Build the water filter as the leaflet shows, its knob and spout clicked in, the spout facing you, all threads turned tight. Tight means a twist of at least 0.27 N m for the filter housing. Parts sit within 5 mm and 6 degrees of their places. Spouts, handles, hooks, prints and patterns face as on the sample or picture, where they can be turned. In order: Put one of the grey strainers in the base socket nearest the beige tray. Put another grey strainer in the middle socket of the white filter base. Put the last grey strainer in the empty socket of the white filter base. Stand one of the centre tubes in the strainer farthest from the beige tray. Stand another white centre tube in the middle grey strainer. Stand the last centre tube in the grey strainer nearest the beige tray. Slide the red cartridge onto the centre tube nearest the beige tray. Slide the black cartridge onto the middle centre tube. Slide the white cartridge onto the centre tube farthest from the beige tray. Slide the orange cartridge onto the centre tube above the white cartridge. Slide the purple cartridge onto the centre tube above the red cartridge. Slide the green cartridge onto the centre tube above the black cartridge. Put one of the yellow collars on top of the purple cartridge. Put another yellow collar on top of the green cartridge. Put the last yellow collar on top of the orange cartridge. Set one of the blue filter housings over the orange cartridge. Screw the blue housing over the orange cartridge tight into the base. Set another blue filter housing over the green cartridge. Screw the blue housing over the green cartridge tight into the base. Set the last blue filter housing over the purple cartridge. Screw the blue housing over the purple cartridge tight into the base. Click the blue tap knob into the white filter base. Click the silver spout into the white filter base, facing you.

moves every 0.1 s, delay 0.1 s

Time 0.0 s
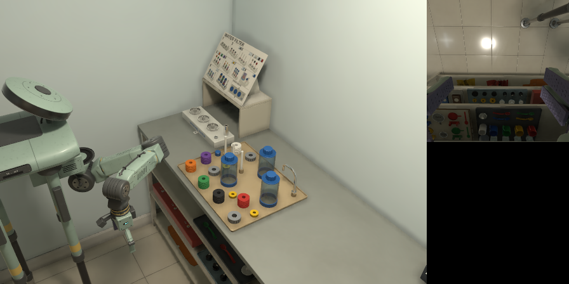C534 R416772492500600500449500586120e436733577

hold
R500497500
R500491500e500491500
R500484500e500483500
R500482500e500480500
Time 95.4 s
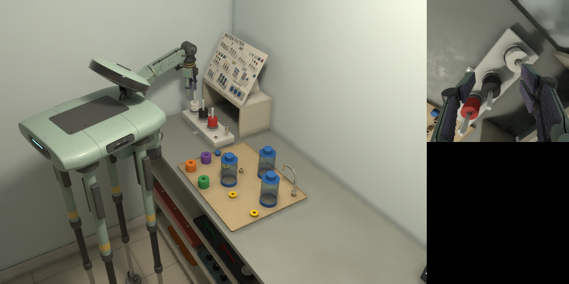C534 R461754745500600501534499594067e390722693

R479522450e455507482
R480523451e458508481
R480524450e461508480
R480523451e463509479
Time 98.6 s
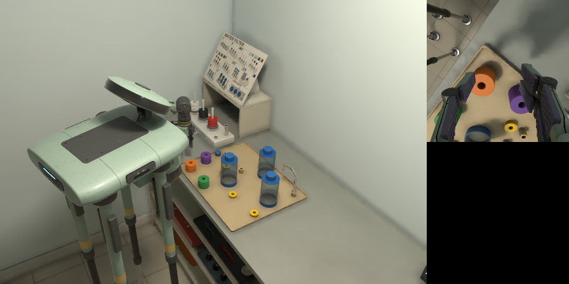C534 R464781641500600500533500594067e377732621

B494478500
B496484500
B497491500
hold
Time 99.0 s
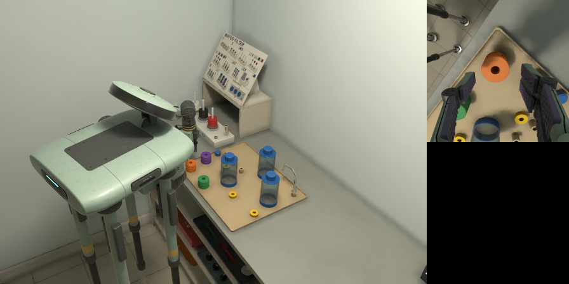C534 R468781635500600500533500594067e381732615

hold
hold
hold
hold
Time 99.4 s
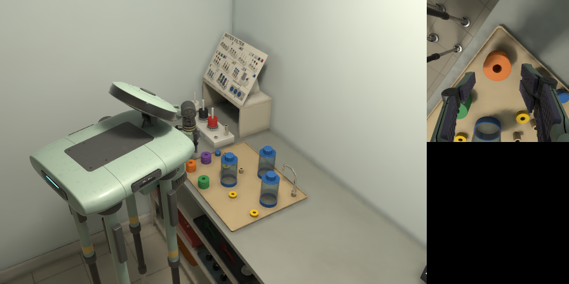C534 R468781635500600500533500594067e381732615

hold
R500507500
R499515499
R499526499
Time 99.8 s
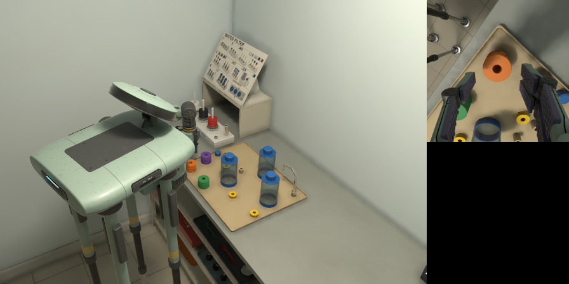C534 R468784635500600500533500594067e380734615

R499532499e496513502
R500528500e497509501
R500519500500500500479
R500510500
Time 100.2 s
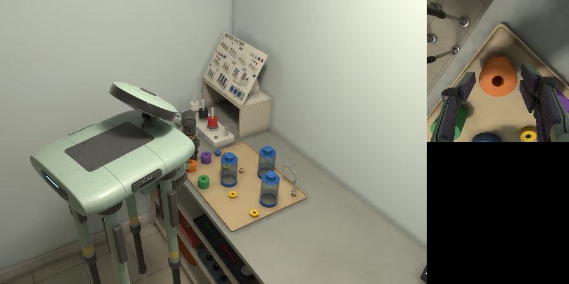C534 R468795635500600500533500594067e379738616

hold
hold
R500500500
hold
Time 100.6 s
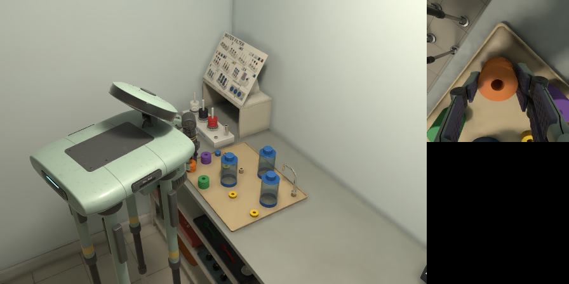C534 R468796634500600500533500594052e379739616

hold
R500500500500500500493
R500500500500500500504
hold
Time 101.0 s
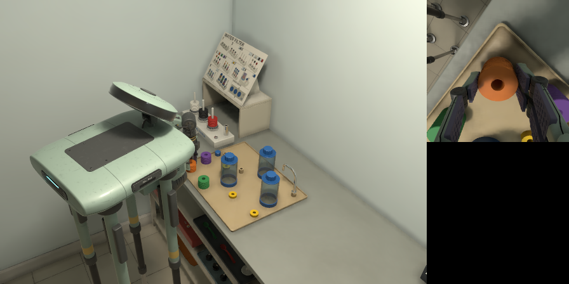C534 R468796635500600500533500594052e379739616

hold
R500492501
R502483503
R506470509500499500500
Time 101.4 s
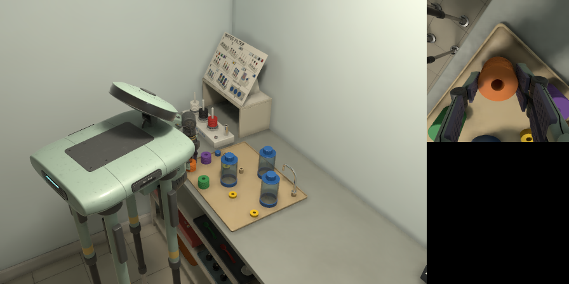C534 R468793635500600500533500594052e380738616

R511461518500498500500e514479508
R515458527500497500500e521475512
R519462533500496500500e525477517
R523469538500496500500e529481521
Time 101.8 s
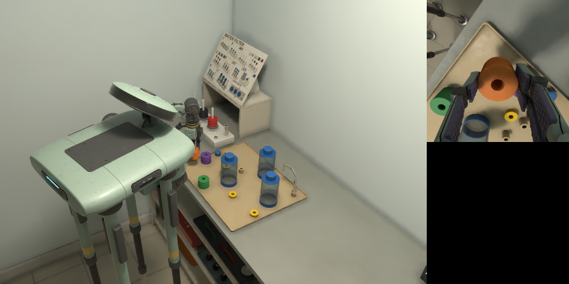C534 R474776645500600499529501596052e388729622

R525476541501496500500e531494528
R526478543501495500500e534503532
R526480545501495500500e536500529
R526481545501495500500e537493522
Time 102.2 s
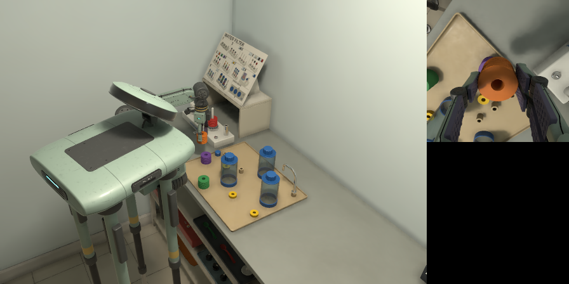C534 R484767663500600499523501597052e402727633

R527479545501495500500e539490519
R526480544501495500500e540490517
R526480544501495500500e542491516
R526480545501495500500e546492515
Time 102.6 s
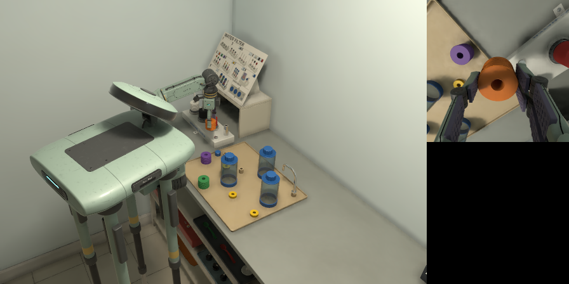C534 R495758681500600498516502599052e419723641

R527480545502495500500e549494513
R525481543502496500500e551495510
R523481540502496500500e552496507
R518485532501496500500e544497504
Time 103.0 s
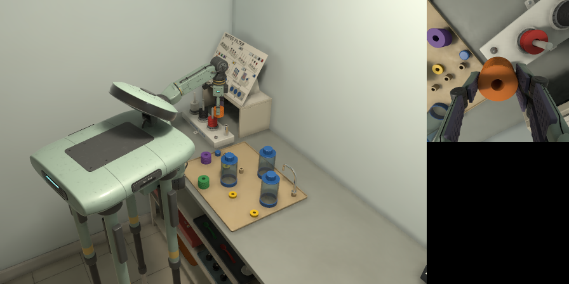C534 R506750699500600499510501600052e441721646

R512492520
R505496511
hold
hold
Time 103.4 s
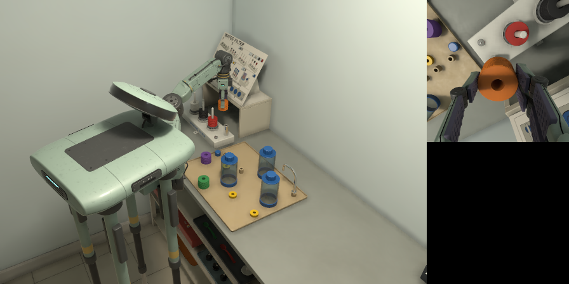C534 R509747704500600499508501600052e449721646

hold
hold
B501503500
B502509500
B504515500
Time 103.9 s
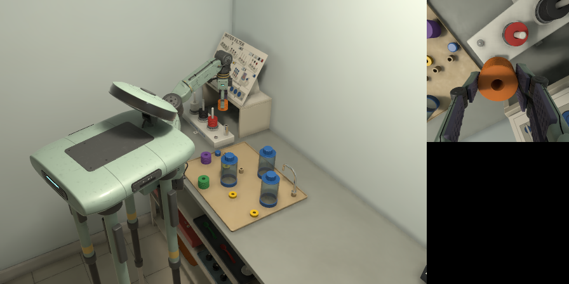C534 R508747704500600500508500600052e448721647

B506521500
B507526500
B508531500
B509535500
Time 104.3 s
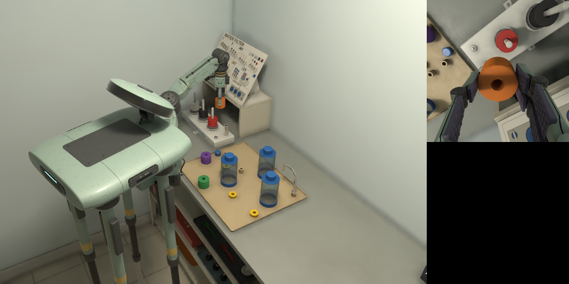C534 R503747713500600499508501600052e443721657

B511538500
B512542500
R500501501 B512543500
B511543500
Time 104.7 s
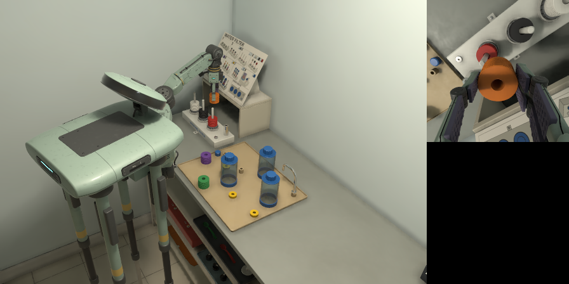C534 R495747728500600499508501600052e434721672

B512544499
B511542500
B511540500
B510538500
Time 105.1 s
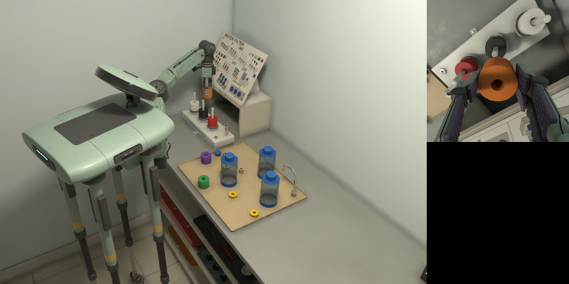C534 R486748744500600499508501600052e424721688

B509534500
B508529500
B507525500
B506519500
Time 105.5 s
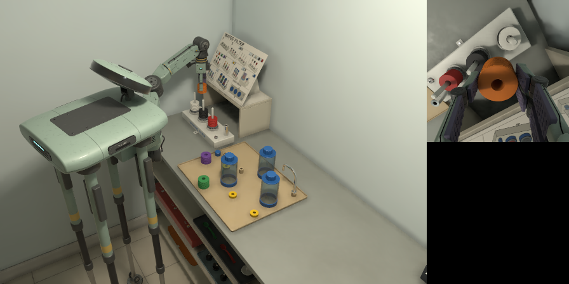C534 R478747756500600499508501600052e418721699

B504513500
B502507500
hold
hold
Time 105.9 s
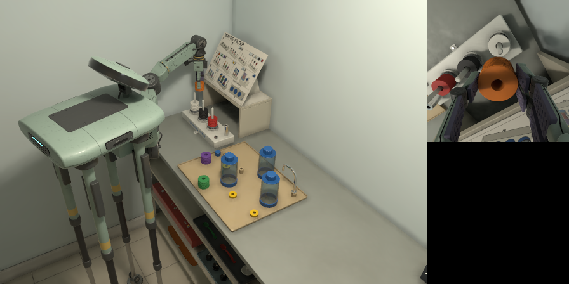C534 R476748760500600499508501600052e416721703

hold
hold
hold
R492502501
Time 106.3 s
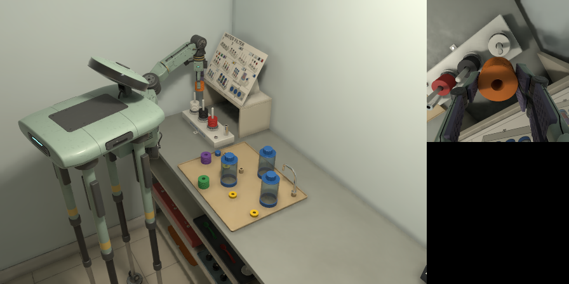C534 R476747760500600499508501600052e416721702

R485505503
R481509504
R483512503
R490512501
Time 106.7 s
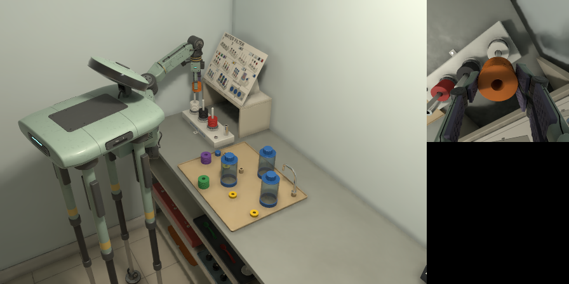C534 R470750761500600499508501600052e409723703

R496513500
R499519500
R500526500e489509502
R500531500e488511503
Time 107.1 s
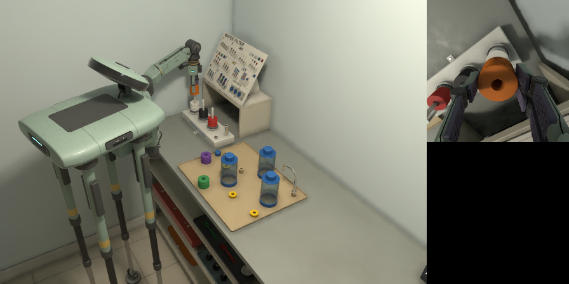C534 R468757761500600499508501600052e405726704

R499531499e488512503
R500524499
R500515500
R500506500
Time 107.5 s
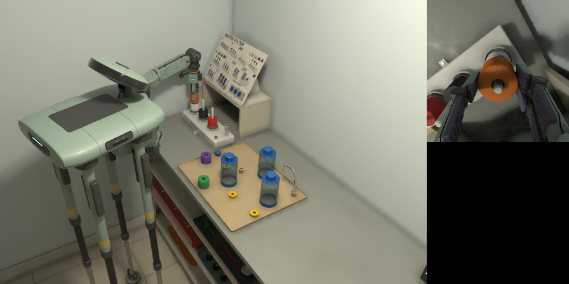C534 R468769761500600499508501600052e401730705

hold
hold
R500501500500500500512
R500502500
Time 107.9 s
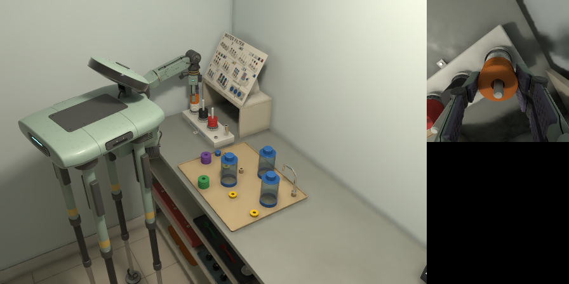C534 R468769761500600499508501600053e401730705

R500501500
R500498500
R500491500
R500483499
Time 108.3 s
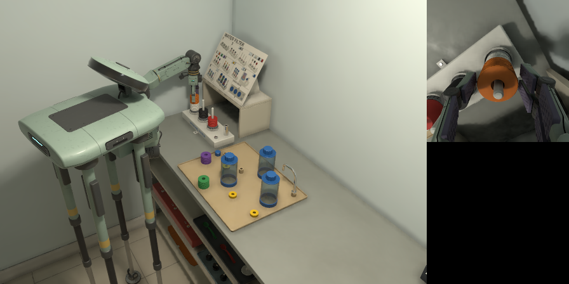C534 R468768761500600499508501600064e401730705

R501469495
R502460488e507479492
R504462476e499477489
R506472464500500500503
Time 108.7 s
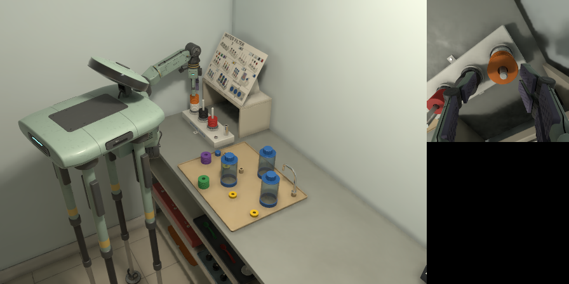C534 R469754756500600500508500600064e403723702

R507487455500500500503
R508497449500500500503e479492490
R508503446e480492490
R508505446e484493491
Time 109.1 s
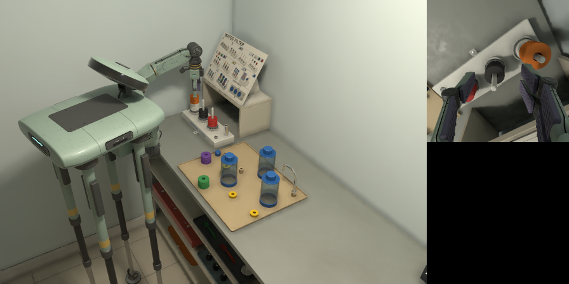C534 R472751736500600501508499600067e395719698

R508508446e488503498
R508513446e491512504
R509517448
R509520449
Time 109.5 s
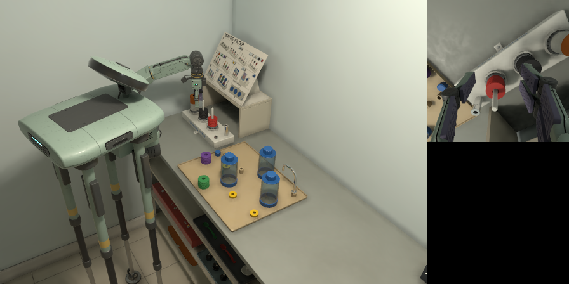C534 R476756714500600501508499600067e391721698

R508521449e497501499
R508522449e502508505
R508523450e507514510
R509523449
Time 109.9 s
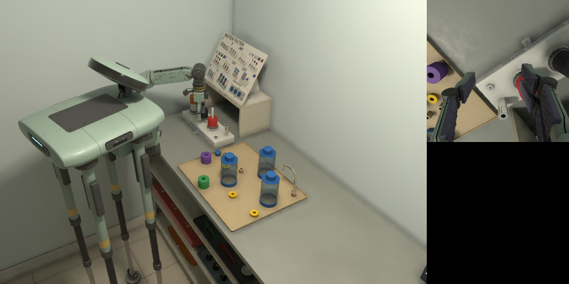C534 R479764693500600501508499600067e391723699

R508523449
R508522449e520511511
R508522450e524512512
R508522451e527506509
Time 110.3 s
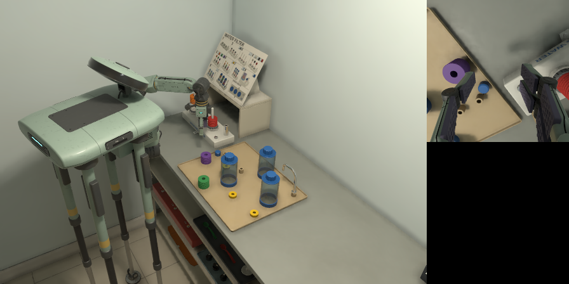C534 R482774672500600501508499600067e399726703

R508522451e533509510
R508520453e536509509
R506516464e529506505
R503510477e520505503
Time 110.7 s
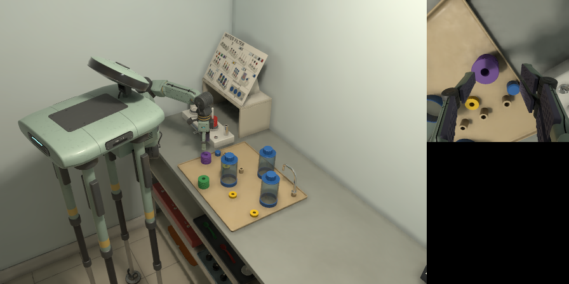C534 R485782654500600501508499600067e412728706

R501504490e511506502
Re505506502
R501500500
hold
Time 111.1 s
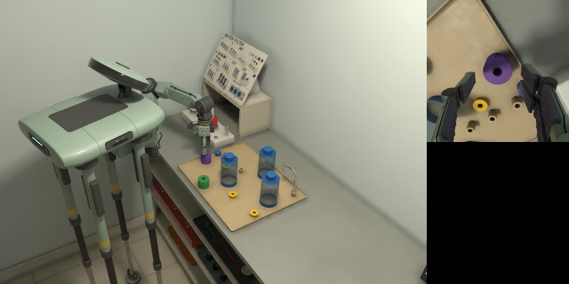C534 R486783651500600500508500600067e415730707

R500501500
R500506500
R501512500500499500500
R502522500
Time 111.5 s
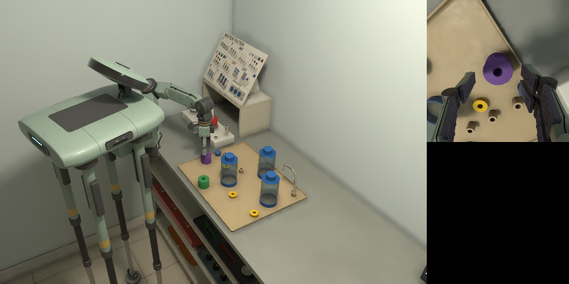C534 R486785651500600500507500600067e415731707

R501528500
R500525500e502507502
R500517500500500500478
R500508500
